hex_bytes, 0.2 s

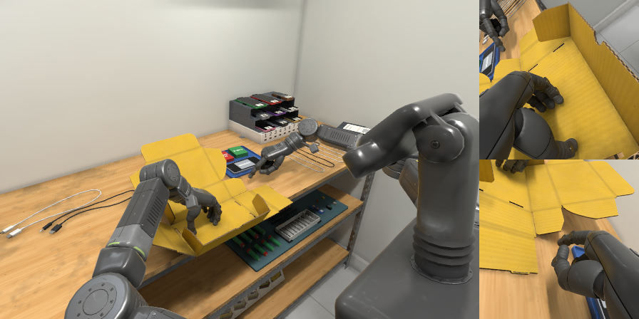R 110 541 890, -24 97 -5, -95 -25 -19, 0, tips 32 78 95, 29 110 122, 5 40 64, -10 38 59, -22 37 55. L -86 547 626, -1 100 0, -75 0 -66, 53, tips 16 -14 124, 21 -81 125, 4 -82 125, -12 -84 122, -27 -83 111. Base. Camera 1384, 1 47 88, 100 -3 0

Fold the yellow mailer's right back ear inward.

7859048BA8108087B4FFF8008008008008008008008008008008008008008008008008008008008008006A58008008008008008007FE7F180C800800800800800800800800800
